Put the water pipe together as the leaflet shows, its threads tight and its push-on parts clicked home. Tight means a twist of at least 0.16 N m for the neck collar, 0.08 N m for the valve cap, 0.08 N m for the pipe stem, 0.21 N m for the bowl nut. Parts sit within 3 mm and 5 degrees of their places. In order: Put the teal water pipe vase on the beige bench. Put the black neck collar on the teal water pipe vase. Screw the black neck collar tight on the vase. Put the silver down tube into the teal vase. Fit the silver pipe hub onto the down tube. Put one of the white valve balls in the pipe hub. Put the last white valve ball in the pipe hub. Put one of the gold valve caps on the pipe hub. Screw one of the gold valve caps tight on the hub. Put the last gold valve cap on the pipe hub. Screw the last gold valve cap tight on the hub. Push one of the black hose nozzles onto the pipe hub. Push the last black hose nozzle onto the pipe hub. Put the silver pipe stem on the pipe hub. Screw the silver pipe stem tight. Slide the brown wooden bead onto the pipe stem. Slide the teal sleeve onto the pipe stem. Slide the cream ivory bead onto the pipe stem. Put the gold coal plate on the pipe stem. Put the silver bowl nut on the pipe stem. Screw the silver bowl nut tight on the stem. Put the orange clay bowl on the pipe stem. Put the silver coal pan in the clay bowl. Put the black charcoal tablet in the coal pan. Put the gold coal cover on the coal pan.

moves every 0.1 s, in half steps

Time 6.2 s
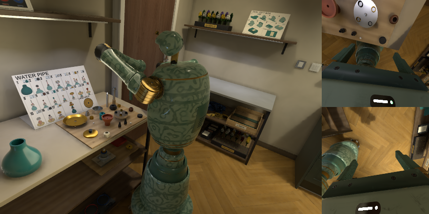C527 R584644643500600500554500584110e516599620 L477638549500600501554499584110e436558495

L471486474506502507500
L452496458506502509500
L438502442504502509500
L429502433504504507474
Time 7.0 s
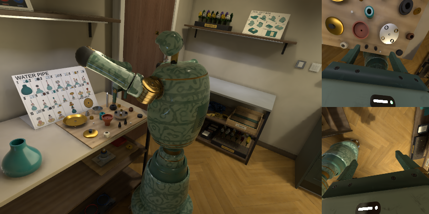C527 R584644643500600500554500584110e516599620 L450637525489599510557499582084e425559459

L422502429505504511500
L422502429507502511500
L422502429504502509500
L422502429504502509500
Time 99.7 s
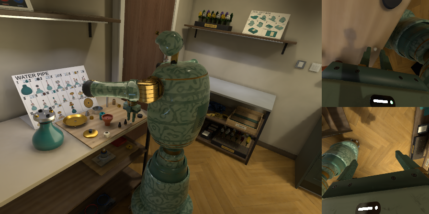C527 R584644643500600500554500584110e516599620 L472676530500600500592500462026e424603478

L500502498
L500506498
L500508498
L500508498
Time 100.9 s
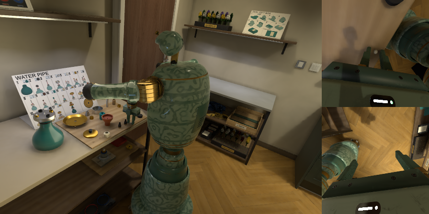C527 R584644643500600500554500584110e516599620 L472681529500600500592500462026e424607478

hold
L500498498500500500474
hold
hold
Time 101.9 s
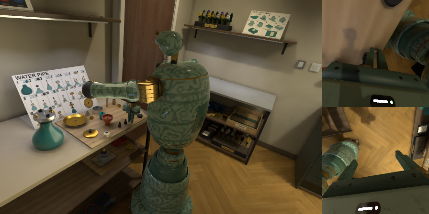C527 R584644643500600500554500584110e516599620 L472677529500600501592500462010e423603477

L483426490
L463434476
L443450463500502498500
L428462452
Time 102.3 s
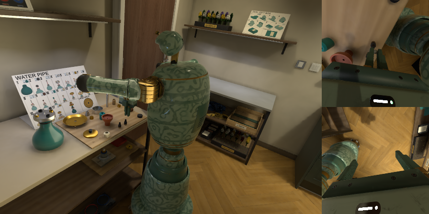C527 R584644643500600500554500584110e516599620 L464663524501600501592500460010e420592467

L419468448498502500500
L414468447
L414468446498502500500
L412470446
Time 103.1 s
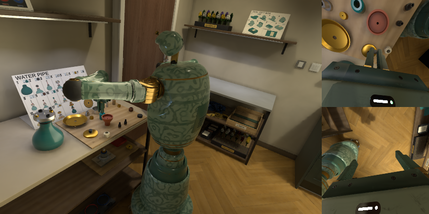C527 R584644643500600500554500584110e516599620 L426648501501600501590500457010e425585428

L414470448
L414470448500502502500
L414468446
L414468446498502500500
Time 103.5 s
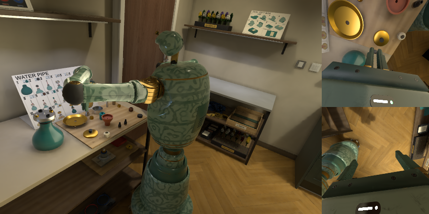C527 R584644643500600500554500584110e516599620 L407642489501600502590500456010e429584419

L414468446
L414468446
L414468448499502502500
L419470450
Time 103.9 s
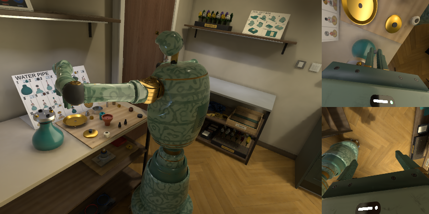C527 R584644643500600500554500584110e516599620 L388634477501600501589500455010e430583417

L427474455499502502500
L441482463
L456492474
L474506486499502502500
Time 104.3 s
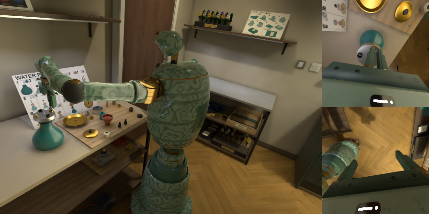C527 R584644643500600500554500584110e516599620 L375631469501600501589500454010e429583420

L488516493
L498512499
L500504500
hold
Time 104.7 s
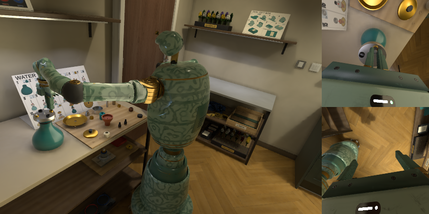C527 R584644643500600500554500584110e516599620 L373633468500600501588500453010e428584420

hold
L502502500
L502506500
L502508500502500500500
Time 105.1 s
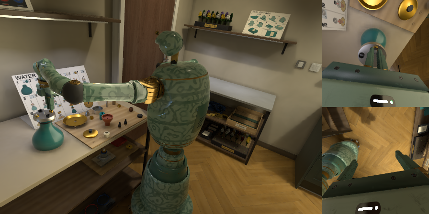C527 R584644643500600500554500584110e516599620 L373634468500600501588500453010e428584420

L502510500
hold
L500502500
hold
hold
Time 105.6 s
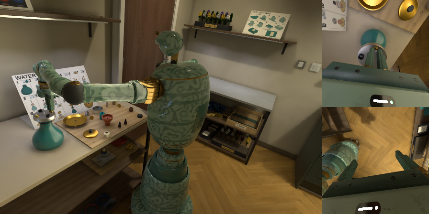C527 R584644643500600500554500584110e516599620 L373635468500600502588501453010e428585420

hold
L501500498500500500510
hold
hold
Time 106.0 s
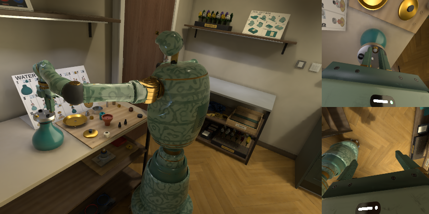C527 R584644643500600500554500584110e516599620 L373636468500600502588500453020e429585420

L500498500
hold
hold
hold
L502480500
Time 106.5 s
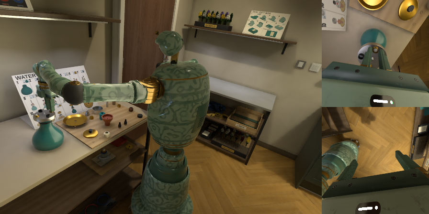C527 R584644643500600500554500584110e516599620 L373635468500600502588500453020e428585420

L502464501
L507470513500496500500
L513488528500494500500
L523512548500492500500
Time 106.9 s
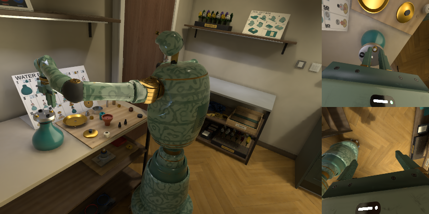C527 R584644643500600500554500584110e516599620 L375630471500600502589501455020e428583421

L531534564500490500519
L538548577500492500500e487504528
L542552582500492500500
L543552586500492500500
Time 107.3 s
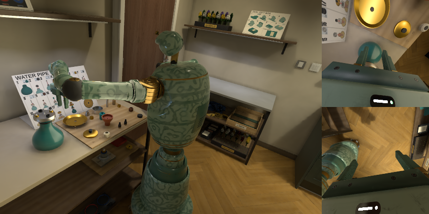C527 R584644643500600500554500584110e516599620 L382640487500600501592500462039e425584428

L543552586500492500500
L542552584500492500500
L542554584502492500500
L542552584502492500500
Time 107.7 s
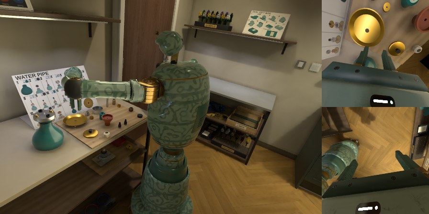C527 R584644643500600500554500584110e516599620 L392652506500600501595500468039e421588440

L540552585500492500500
L540552585500492502500
L540552583502492501500
L530554562502490500500
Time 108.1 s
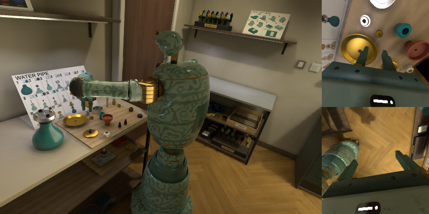C527 R584644643500600500554500584110e516599620 L400664525500600500596500474039e419594456

L521556542500492500500e503524545
L511546520500494502500
L504532507
L500516500
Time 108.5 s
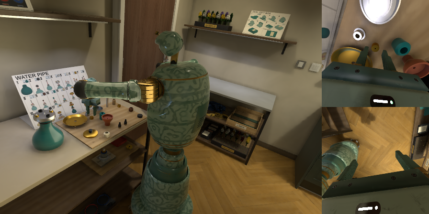C527 R584644643500600500554500584110e516599620 L404674531500600500598500479039e420599463

hold
hold
L500498498
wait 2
L500502500
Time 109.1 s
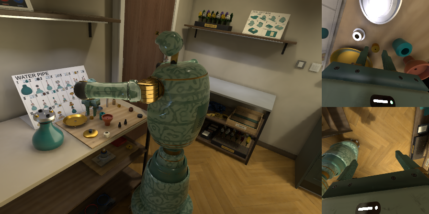C527 R584644643500600500554500584110e516599620 L403675531500600501598500478039e420599463

L500506500
L501508498
L501508498
L500508500
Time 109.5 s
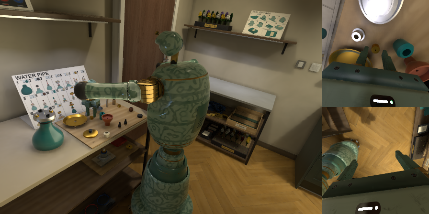C527 R584644643500600500554500584110e516599620 L403676531500600501598500478039e420600463

L500508500
L502508500502500500500
L502508500
L500508500
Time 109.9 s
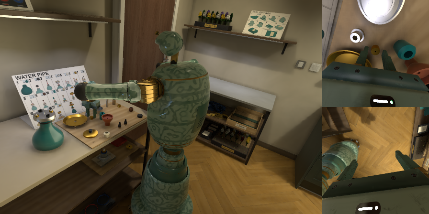C527 R584644643500600500554500584110e516599620 L404679531500600501598500478039e420602463

L500508500
L500506500
hold
hold
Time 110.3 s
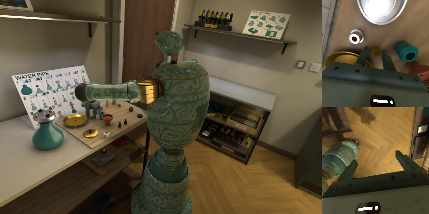C527 R584644643500600500554500584110e516599620 L403680531500600501598500478039e421602463

L502498500500500500461
hold
hold
hold
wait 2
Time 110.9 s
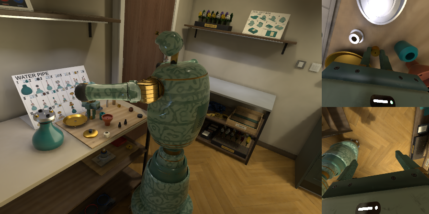C527 R584644643500600500554500584110e516599620 L403680531500600501598500478025e421602463

L500482498500498500500
L499466496500492500500
L495458489500482500500
L490456476500472498500
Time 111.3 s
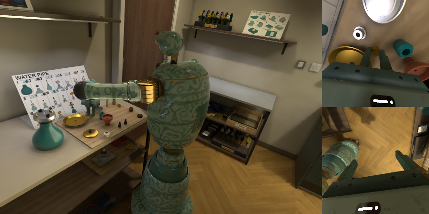C527 R584644643500600500554500584110e516599620 L403674530500600501599500485025e420599461

L480454462500466498500
L475454451500464500500
L473452443500464500500
L473450441500462500500
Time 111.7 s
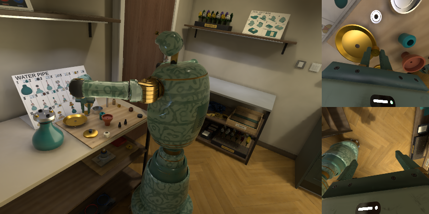C527 R584644643500600500554500584110e516599620 L398664520500600502599500512025e419592451

L473450443500464498500
L471450443500464498500
L471452443498464500500
L471452443498462500500
